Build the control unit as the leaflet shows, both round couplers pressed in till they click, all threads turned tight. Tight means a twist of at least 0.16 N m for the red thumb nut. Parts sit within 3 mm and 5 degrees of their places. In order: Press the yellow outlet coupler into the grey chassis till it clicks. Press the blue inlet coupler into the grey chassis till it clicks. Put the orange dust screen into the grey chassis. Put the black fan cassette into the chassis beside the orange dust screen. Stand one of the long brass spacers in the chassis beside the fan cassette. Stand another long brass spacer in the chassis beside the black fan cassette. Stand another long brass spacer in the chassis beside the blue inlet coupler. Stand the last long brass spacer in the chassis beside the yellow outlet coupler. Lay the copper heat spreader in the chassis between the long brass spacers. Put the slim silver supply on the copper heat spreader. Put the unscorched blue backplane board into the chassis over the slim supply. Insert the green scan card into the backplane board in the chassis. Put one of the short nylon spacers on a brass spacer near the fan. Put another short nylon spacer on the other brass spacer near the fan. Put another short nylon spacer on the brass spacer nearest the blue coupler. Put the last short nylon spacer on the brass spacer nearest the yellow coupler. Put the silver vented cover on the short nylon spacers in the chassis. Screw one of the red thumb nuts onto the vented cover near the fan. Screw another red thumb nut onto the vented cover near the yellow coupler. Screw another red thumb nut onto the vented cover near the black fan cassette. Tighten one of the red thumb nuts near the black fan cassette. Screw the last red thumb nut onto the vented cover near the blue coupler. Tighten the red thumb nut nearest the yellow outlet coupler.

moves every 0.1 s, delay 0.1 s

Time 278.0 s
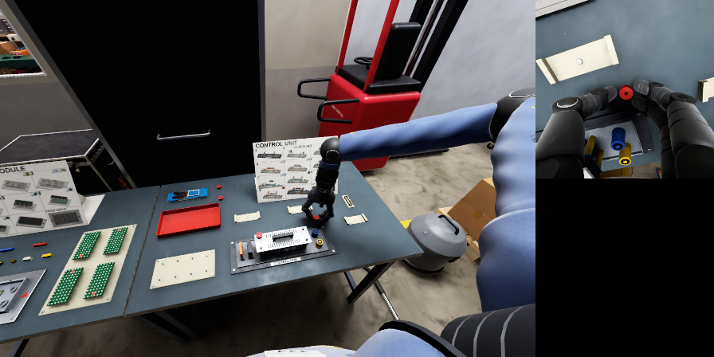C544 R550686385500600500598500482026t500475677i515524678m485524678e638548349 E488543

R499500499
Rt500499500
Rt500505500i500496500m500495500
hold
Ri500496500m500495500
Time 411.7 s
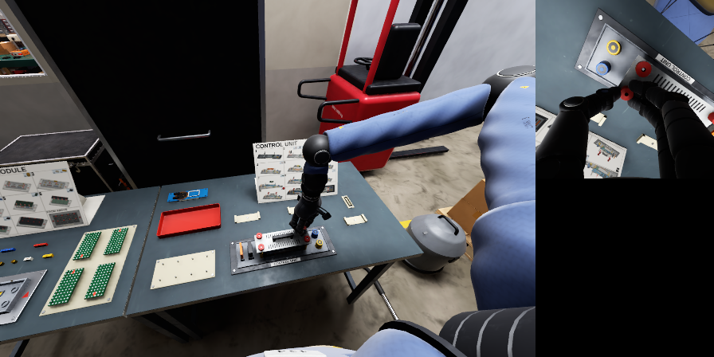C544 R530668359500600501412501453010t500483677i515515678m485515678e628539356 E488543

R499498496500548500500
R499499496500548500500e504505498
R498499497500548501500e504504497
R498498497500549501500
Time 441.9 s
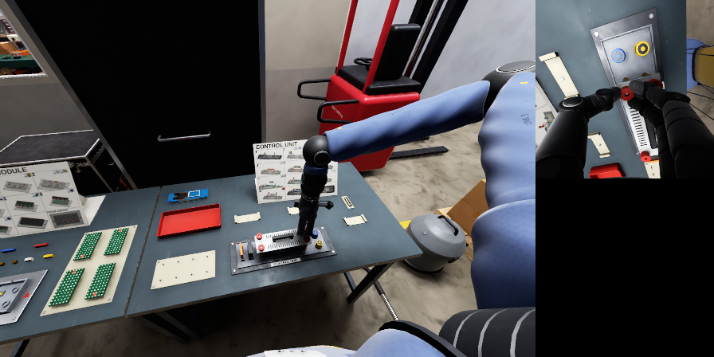C544 R530669360500600500483500401010t500484676i515516677m485516677e627537357 E488543

R500499499500522500500
R500499499500530500500
R501499498500534500500e504503497
R500499498501536500500
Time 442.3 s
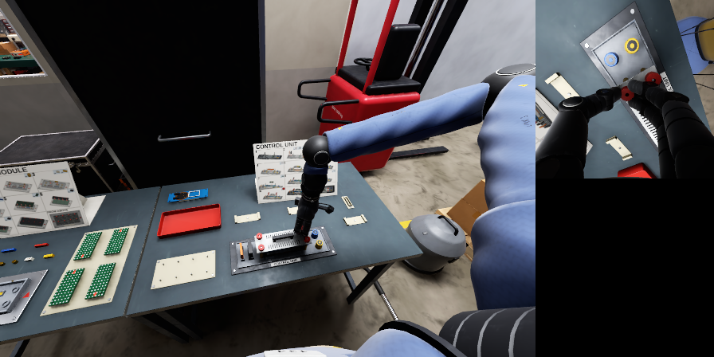C544 R530669360500600500446500416009t500484676i515513677m485517677e628538356 E488543

R500499498501534500500i500488495m500482493
R499499498500526500500
R499499499500518500500
R499499499500514499500
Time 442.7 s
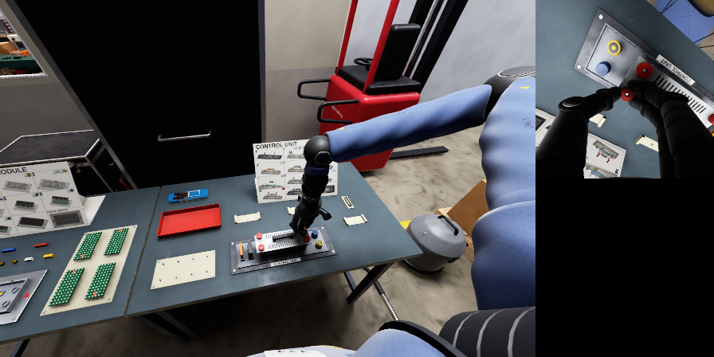C544 R531669360500600500420500439009t500483676i515513677m485518677e629539356 E488543

R499499499500496500500
Ri500491496
hold
hold
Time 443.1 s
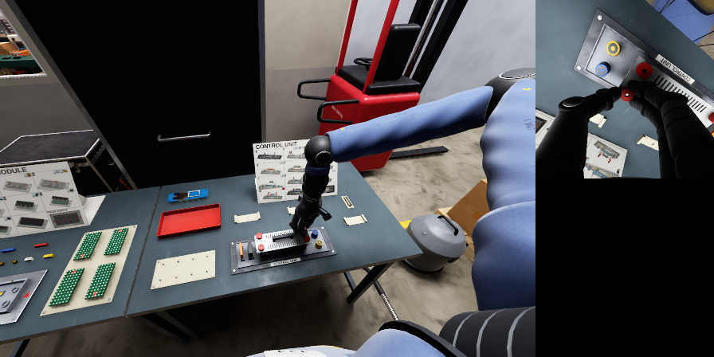C544 R531669360499600500421499438009t500484676i515512677m485518677e630540355 E488543

hold
Rt500512495i500494498m500488496
Rt500502499i500499499m500498499
Rt500499500i500501500m500501500
Rt500498500i500503500m500502500
Rt500497500i500504500m500503500
Rt500497500i500504500m500504500
Ri500503500
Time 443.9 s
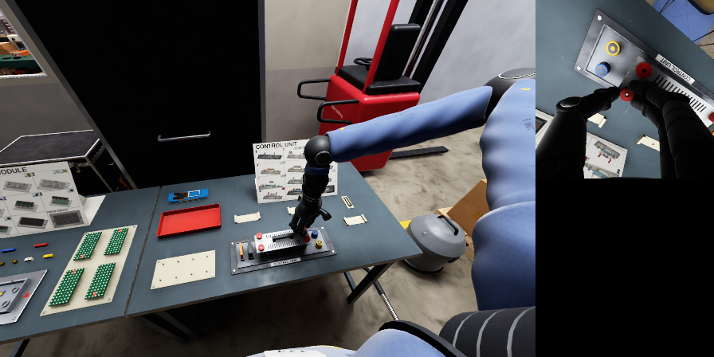C544 R531669360499600500421499439016t500480676i515516677m485521677e629540355 E488543

Ri500502500
R499496499i500502500m500503501
R499490499500499500500
R499485498500493500500t500501500i500499500m500498500
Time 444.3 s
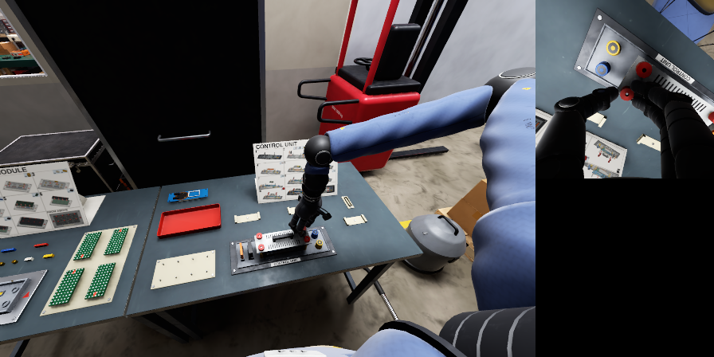C544 R531667360499600500421499438021t500478676i515519677m485524678e630539355 E488543

R500487496500479500500i500499500m500496500e503490496
R499492494500466499500t500499500i500501501m500497500e502492499
R499496492500458499500i500503501e500495500
R499497493500454500500e503497498
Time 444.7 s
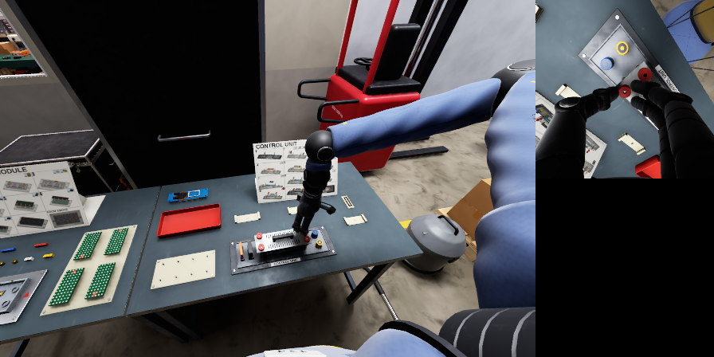C544 R531664358500600500447500415019t500478676i515519677m485521678e630536355 E488543

R500498493500453500500e504499497
R500498493500453500500e502499498
R500499492500453499500i500501500e501498500
R500499492500453499500e500498500
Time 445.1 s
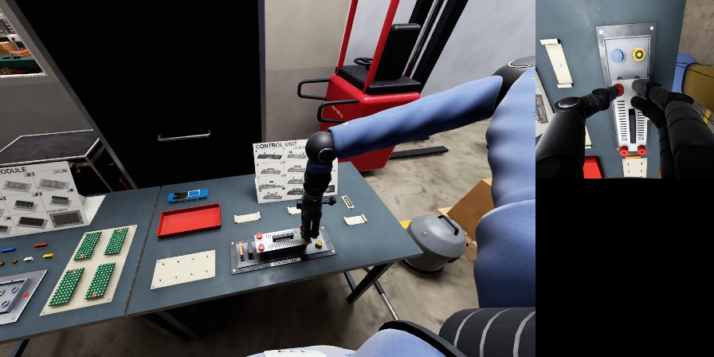C544 R531663356500600500512500401021t500477676i515521678m485521678e629534355 E488543

R500499492499453500500e502499498
R499499493499453500500e501499499
R499498493500453500500e501499499
R499499493500453500500e501500499
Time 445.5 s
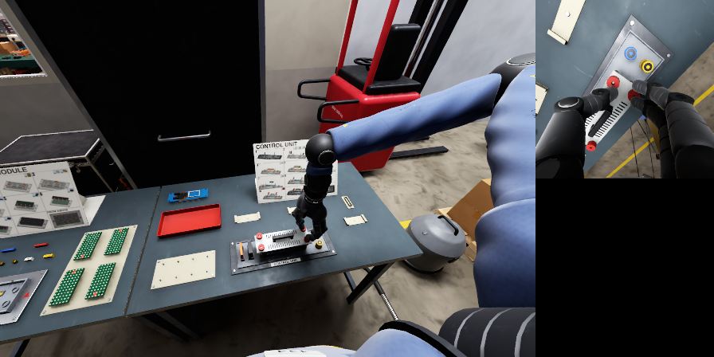C544 R531664353501600499573499432021t500477676i515521678m485521678e628533355 E488543

R500499493500453500500e502500498
R500498493500453500500e502499498
R500499492500454500500e503500498
R499499492500455500500e501500499
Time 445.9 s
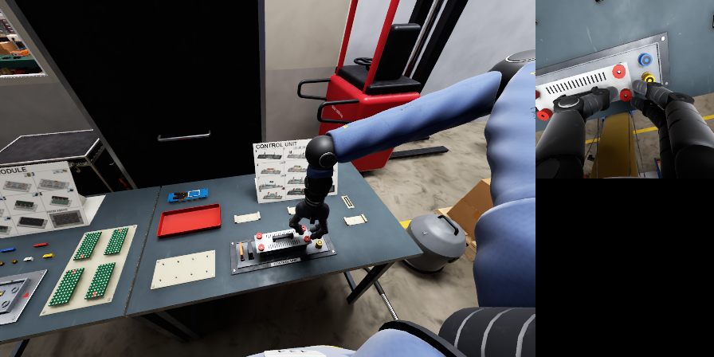C544 R531663350501600500600499502022t500477676i515521678m485521678e627531356 E488543

R499499493499457500500e501500499
R499498494499463500500
R500499495500470500500
R500499495500477500500
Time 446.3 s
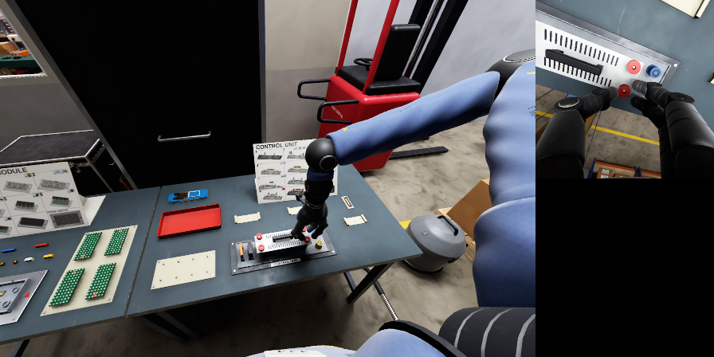C544 R531664348501600500587499549022t500477676i515521678m485521678e627531356 E488543

R500499497500485500500
R499498498500491500500
hold
hold
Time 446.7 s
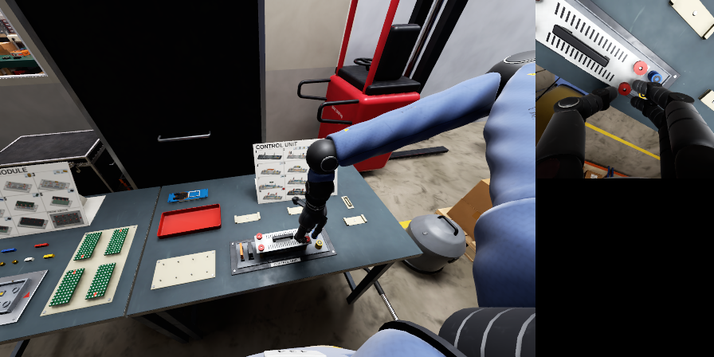C544 R532664347501600500575499566022t500477676i515521678m485521678e627532356 E488543

R499499499
hold
R499500498
R499502498
R498503498
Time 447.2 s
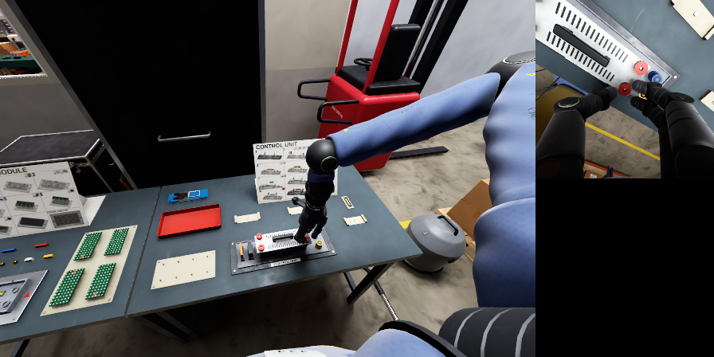C544 R531664347501600500575499566022t500477676i515521678m485521678e627532356 E488543

R498504498500500501500
R498504497
R499505498e504502498
R499505498e502502499
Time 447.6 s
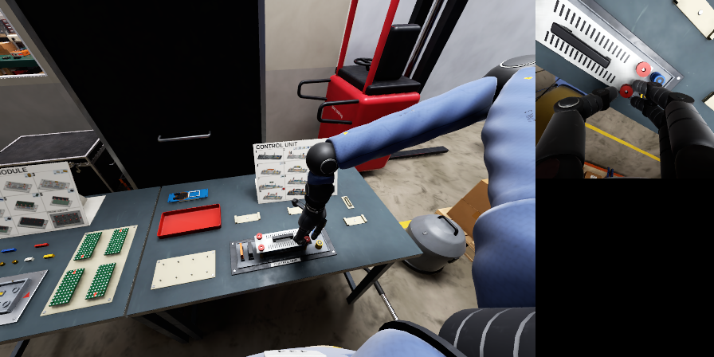C544 R531666347500600500575500566022t500477676i515521678m485521678e627534356 E488543

R499504499
R499504498
R499503499
hold
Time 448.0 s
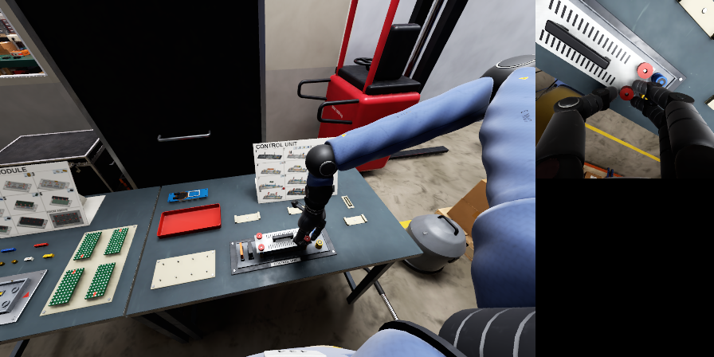C544 R531668347500600500575500566021t500478676i515521678m485521678e626534357 E488543

R499499499t500501500i500499500m500499500
Rt500504499i500497499m500496499
Rt500507497i500494498m500494498
Rt500506498i500495499
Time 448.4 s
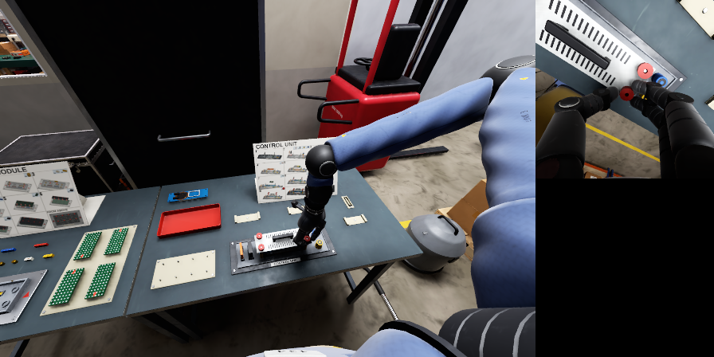C544 R531668347500600500575500566018t500480675i515519677m485520678e626534357 E488543

Rt500503500i500498500
Rt500503500i500499500
Rt500504499i500498499m500496499
R499499498i500497499
R498500498t500506498i500495499m500494499
hold
R499500499500503500500t500507497i500494498m500493498
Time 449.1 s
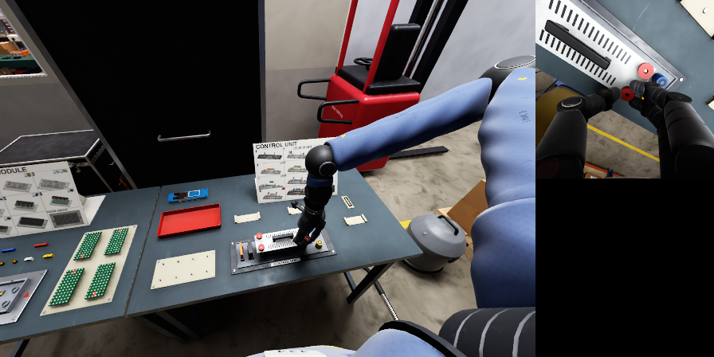C544 R531669347500600500575500566012t500483675i515517677m485518677e626534357 E488543

R499500499500513500500t500508498i500493498m500492498
R498500499500523500500t500509497i500493498m500491498
R498500499500531500500m500491497
R498500500500535500500t500510496i500492498m500489497e503503498
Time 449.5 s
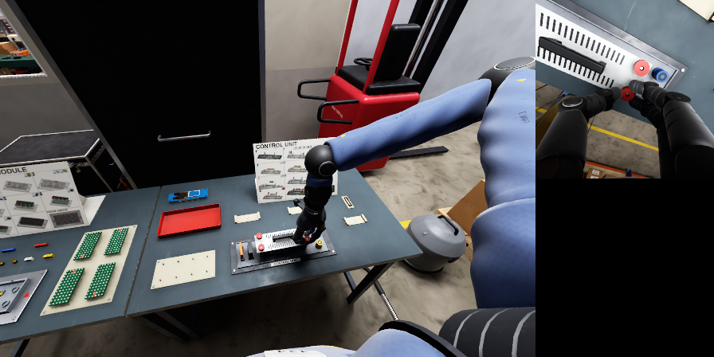C544 R531668347500600500588500548011t500484675i515515677m485518678e626535357 E488543

R499500500500536500500i500492497m500488496
R499500500501537500500t500511495
R499500500501537500500t500512495i500492497m500487496e507503497
R499500500500537500500t500513494i500492497m500486495
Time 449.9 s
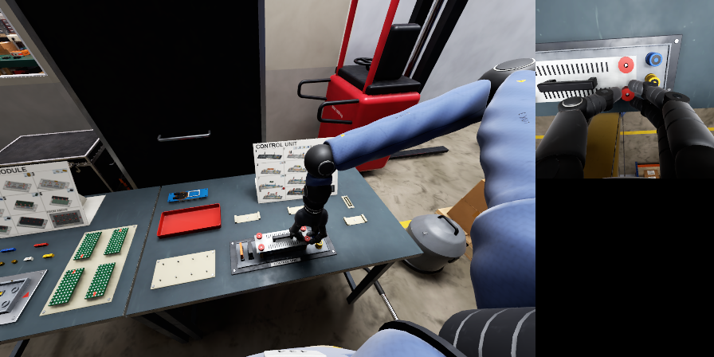C544 R531668348501600500600499498010t500484675i515514677m485519678e626536357 E488543

R499500499500537501500t500515494i500492497m500483494
R499500498500537501500e508504495
R499500497501538500500t500515493m500480493
R499500496501537500500t500516493m500479493
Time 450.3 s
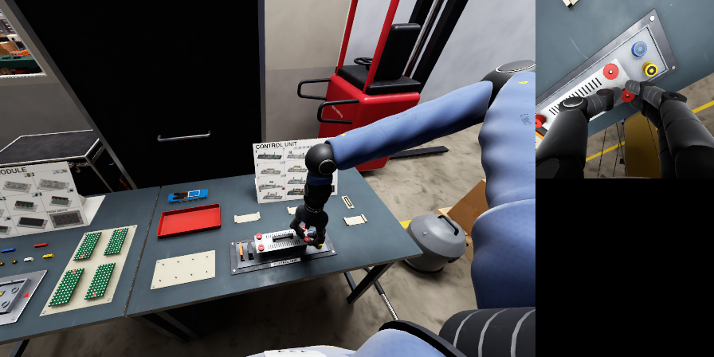C544 R531669348500600500586500449007t500485675i515509675m485520678e627536356 E488543

R498500496500533500500
R498500496500527501500t500518492i500496498e506502496
R497500496500515500500e505502498
R497500496501506500500e504504498
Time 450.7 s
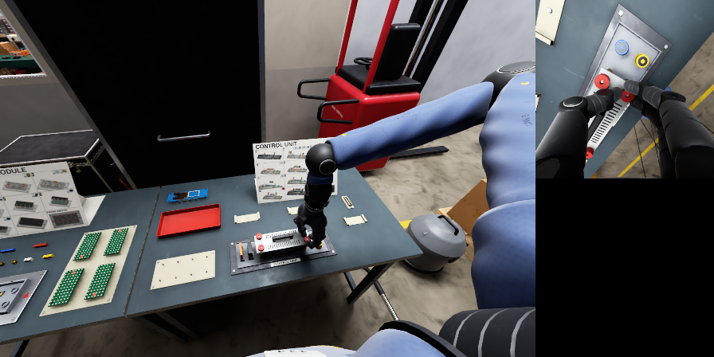C544 R531668349500600500558500419007t500485675i515507675m485520678e627537356 E488543

Rt500519491i500498499m500480493e502503499
hold
hold
R499499499500500500500
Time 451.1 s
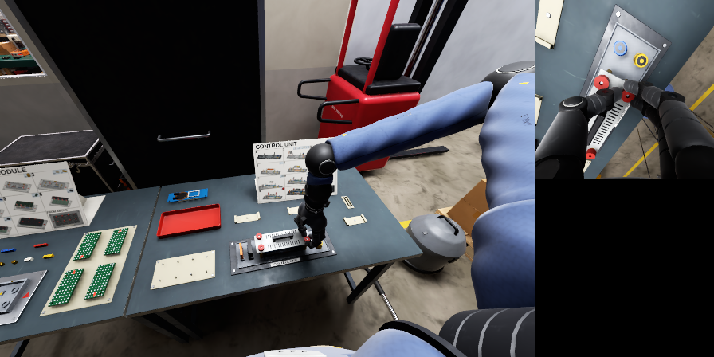C544 R531669349501600500557500418007t500485675i515507675m485520678e627537356 E488543

hold
hold
R499499498
R499499499500500500500
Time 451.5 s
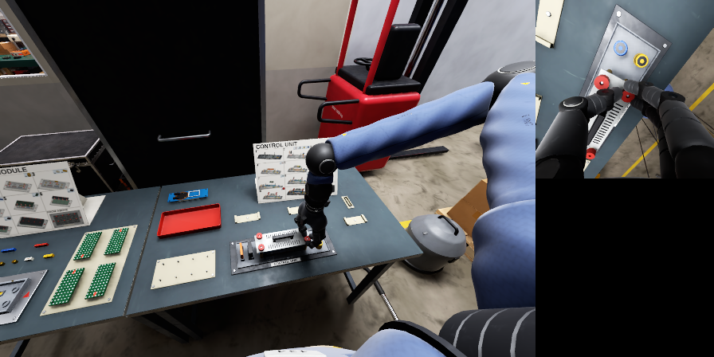C544 R532668349500600500558500418006t500485675i515507675m485520678e628537356 E488543

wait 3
Rt500516493i500499499m500482494
Rt500507498m500492498
Rt500499500i500501500m500501500
Rt500498500i500502500m500501500
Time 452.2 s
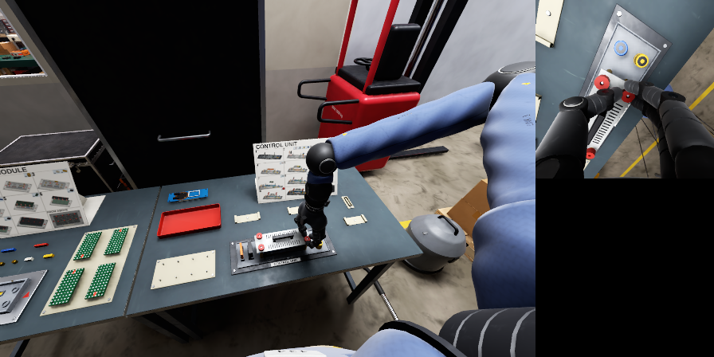C544 R532668349500600499558499419008t500485676i515508675m485522679e628537356 E488543

Rt500497500i500503500m500502500
Rt500496500i500505500m500503500
Rt500496500
Rt500496500i500505501m500502499
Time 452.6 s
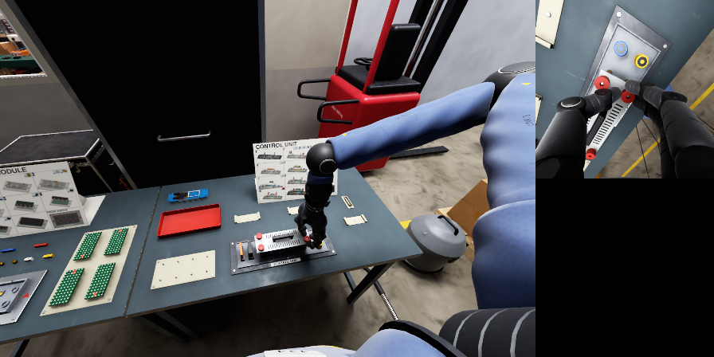C544 R532669349500600500558499418014t500482675i515510675m485525679e628537356 E488543

Ri500505501m500500499
Rt500497501m500497500
hold
R498494498501502500500t500497501
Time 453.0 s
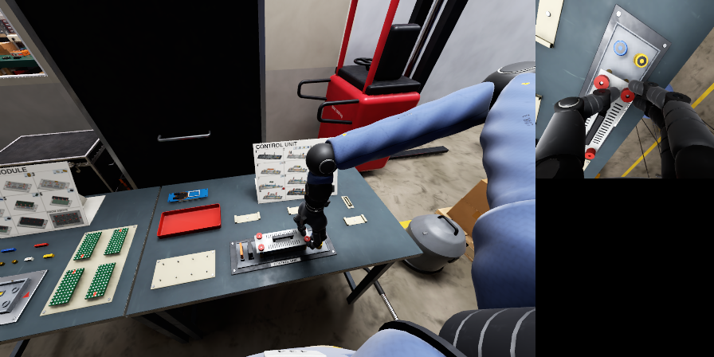C544 R532668349500600500558499418017t500480675i515515676m485524678e628537356 E488543

R497489496501501500500i500499500
R497488495500490500500t500499500i500498500
R498491496500475500500t500499501i500506502m500499500
R498494497500464500500e504496497
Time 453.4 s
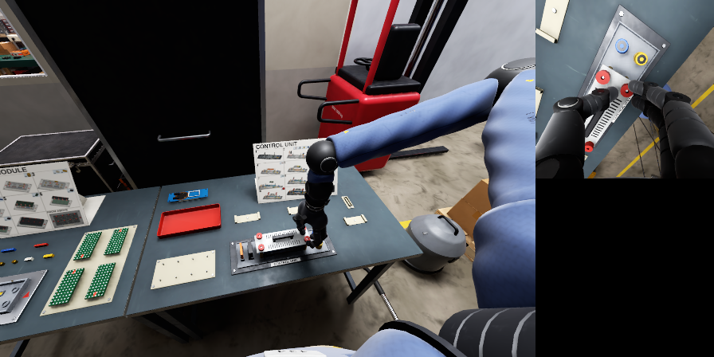C544 R531665348500600500565500424018t500478676i515514676m485523678e628535356 E488543

R499496498500458500500e503496497
R499497498500455500500e503497497
R498497498500455500500
R498498498500456500500
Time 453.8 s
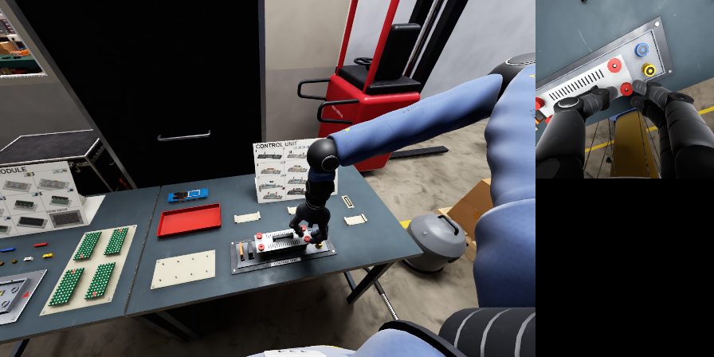C544 R531663348500600500597500475022t500477677i515521678m485522678e628533356 E488543

R499499497500456500500e502501498
R499499497500459500500
R499498498500462500500
R499498498500470500500e501498498
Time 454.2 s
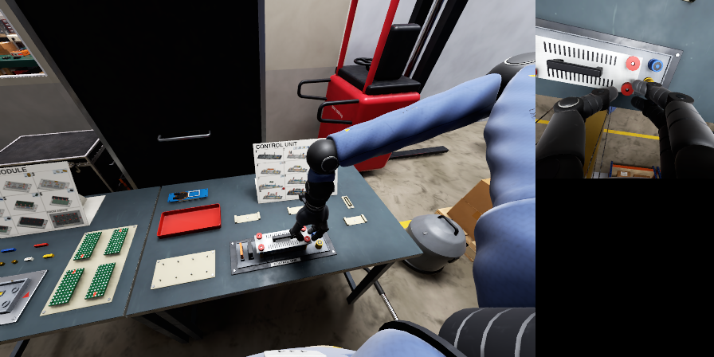C544 R531664347500600500593500536022t500477677i515521678m485522678e628533356 E488543

R499498498500477500500
R499499498500483500500
R499499498500489500500
R499499499500494500500
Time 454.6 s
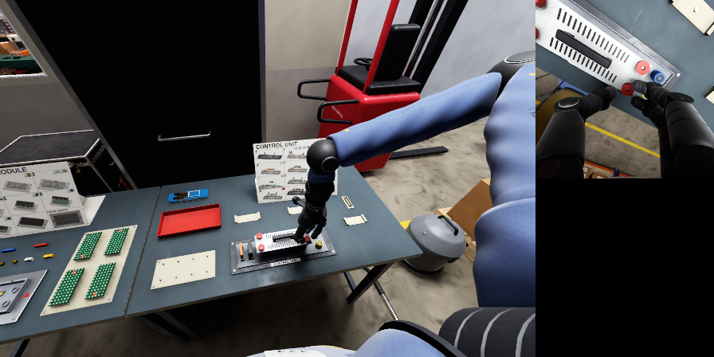C544 R531664347500600500577500563022t500477677i515521678m485522678e627532356 E488543

hold
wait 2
R499499499
R500501499
R501504499
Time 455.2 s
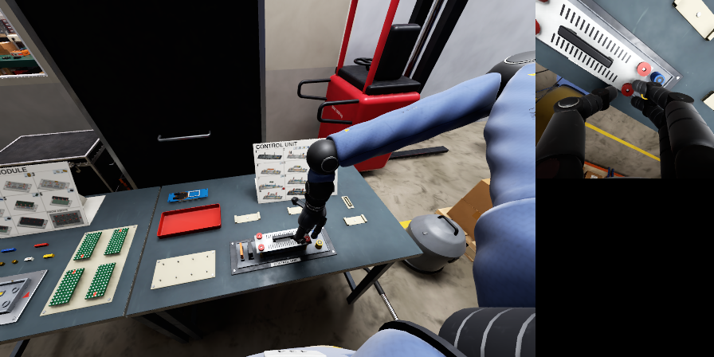C544 R531664347500600500575500566022t500477677i515521678m485522678e627532356 E488543

R501505499500500499500
R500504499t500501500m500499500
R499504499
R499505499
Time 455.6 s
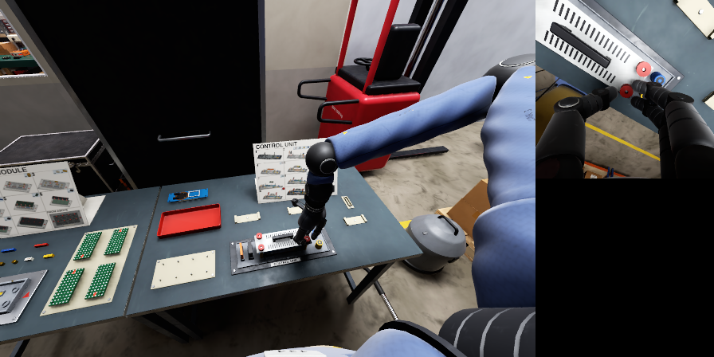C544 R531666347500600500575500566022t500477677i515521678m485522678e627534357 E488543

R500505498
R500504498
R499503499
hold
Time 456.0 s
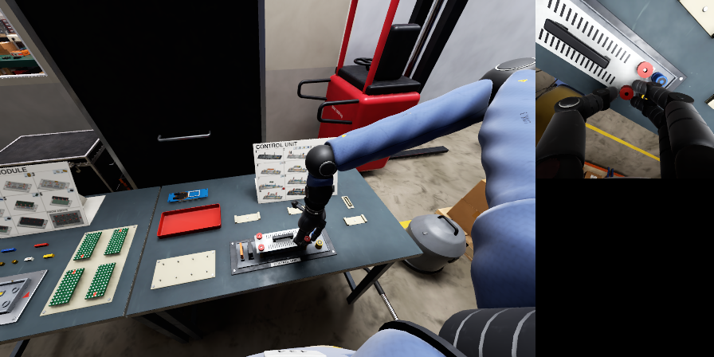C544 R531668347500600500575500566021t500478676i515521678m485521678e627535357 E488543

R499499499
Rt500499501
hold
hold
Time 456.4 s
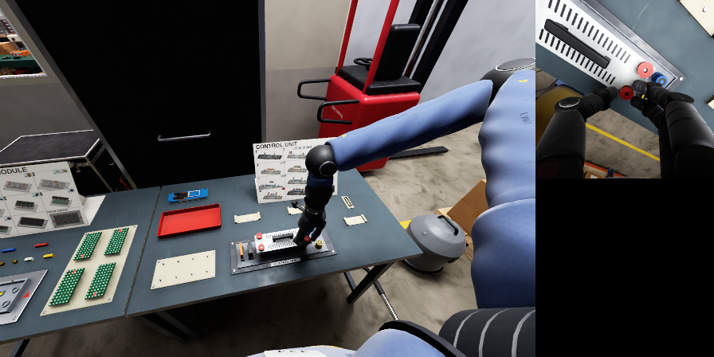C544 R531668347500600500575500566021t500478676i515521678m485521678e627536357 E488543

Rt500498500
hold
Rt500501500i500499500m500498500
R498499499t500504500i500496500m500495500
R497500500501500500500m500495500
R497501500t500504500i500496500m500499499
Rt500504500i500496500m500499499
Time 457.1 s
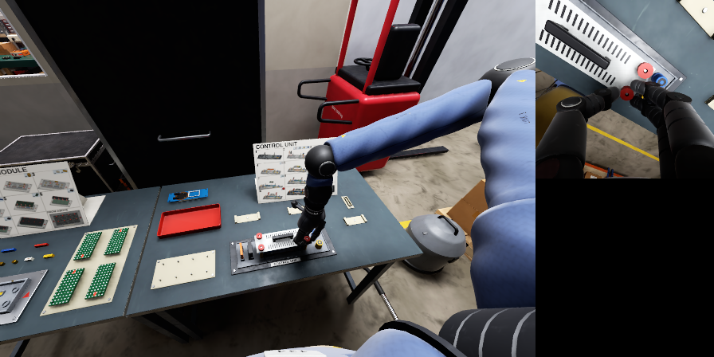C544 R531668347500600500575500566016t500481676i515518678m485520679e626536357 E488543

R498500500500508500500i500499500
R498501500500518500500t500505498i500496498m500492497
R498501500501528500500t500513494i500489496m500484495
R498500501501533500500t500521489i500483493m500477491e504503498
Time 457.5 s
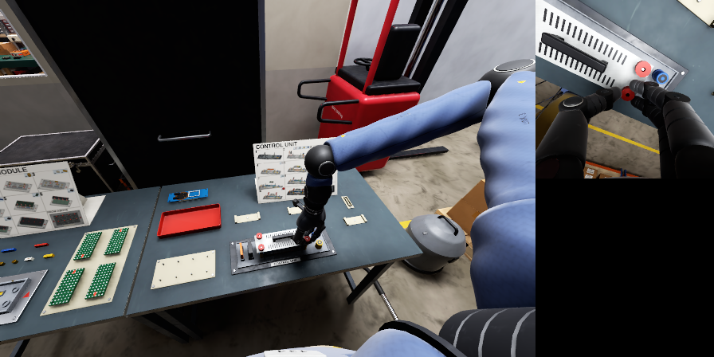C544 R530669347500600500585500552013t500484676i515516677m485522679e627536357 E488543

R498500501500536500500t500522489i500483493m500475490
R499500500500536500500t500522489i500486494m500473489
R499500498500537501500i500493497m500471488e506502496
R499500497500537501500i500499500m500469487
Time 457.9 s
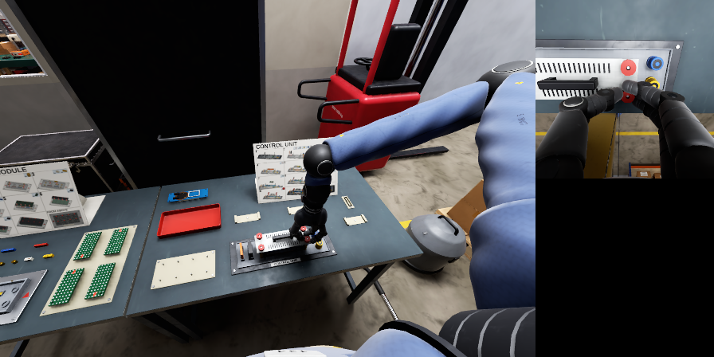C544 R530668348501600500600499505006t500486675i515503673m485525680e626537357 E488543

R499498498500500500500i500503502m500471489
Ri500497499
Rt500521490i500495498
hold
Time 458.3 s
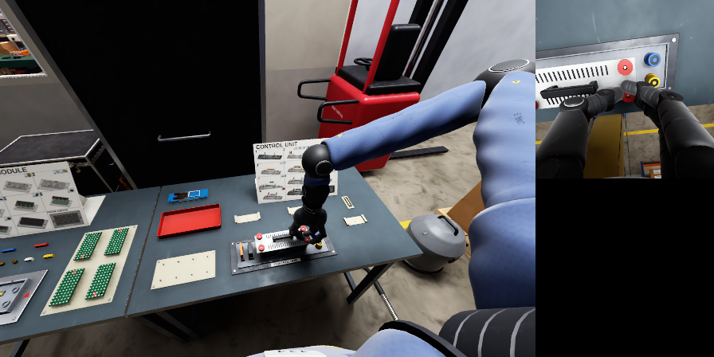C544 R530669348502600500600498499005t500486675i515503673m485526681e625536358 E488543

hold
R500499498t500520490m500473490
R500499498500499501500t500510496i500497499m500487496
R500499498500498501500t500500499i500501500m500501500
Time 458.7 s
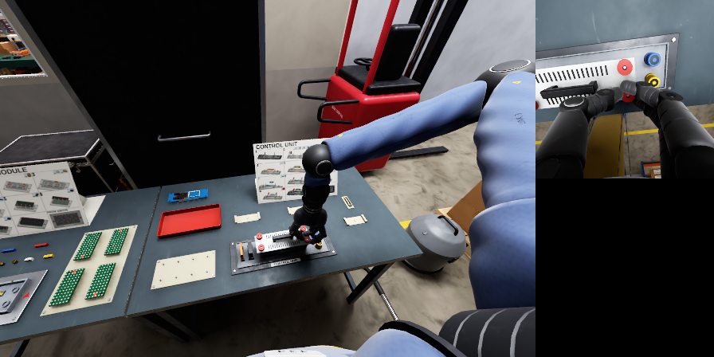C544 R530669348502600500600498499006t500486675i515502673m485526681e625537358 E488543

R500498498t500499500i500502500m500502500
R500497498t500498500i500503500m500504500
R500493498t500497500i500505501m500505500
R499489498t500493500i500515503m500504499
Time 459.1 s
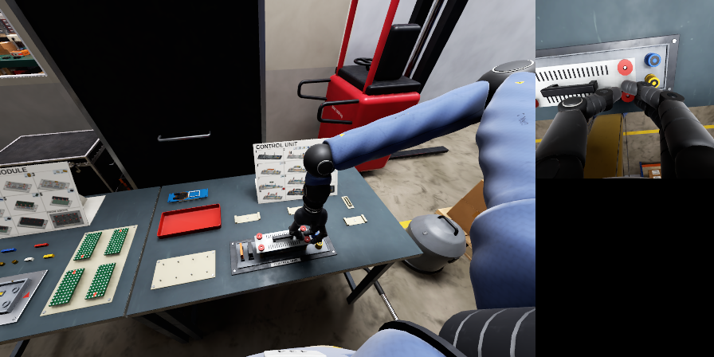C544 R530668348501600500600499501010t500483675i515504672m485528681e626537357 E488543

R499486498t500493500i500517504m500498498
R499485499t500494501i500514504m500495498
R499490499
Rm500497499
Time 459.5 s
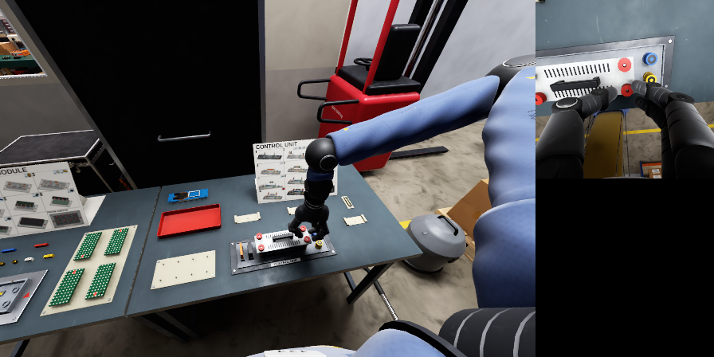C544 R530663348500600501600500501026t500476676i515521677m485527679e628534356 E488543

Ri500502501
hold
R499497498m500499500
R499491498i500501500
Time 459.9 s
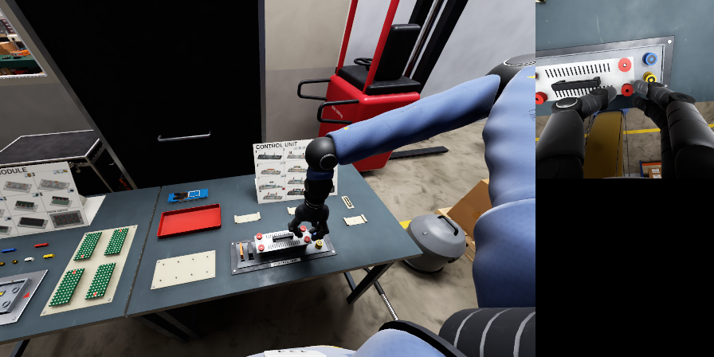C544 R530663348501600500600499501027t500475676i515523678m485525678e627533356 E488543

R497482500500503500500t500495500i500505500m500504500e504487495
R489469506500513500500t500486500i500514500m500513500
R479460512500525499500t500484500i500516500m500515500
R472458517500535499500
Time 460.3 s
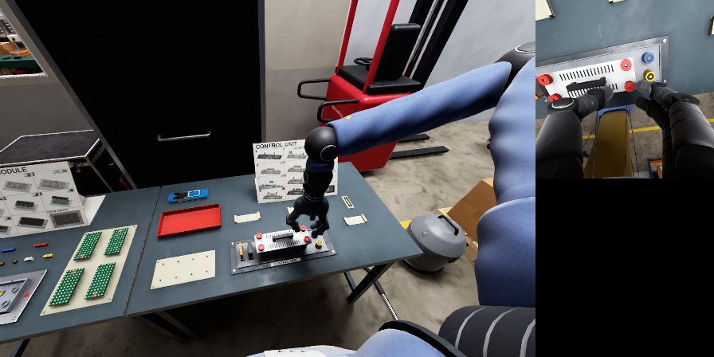C544 R528653350500600500599500488044t500466676i515532678m485532678e626528356 E488543

R469461519500540500500e479475506
R472468517500536500500e483478505
R477474514500528500500m500501500e483477503
R485482508500519500500e488478500
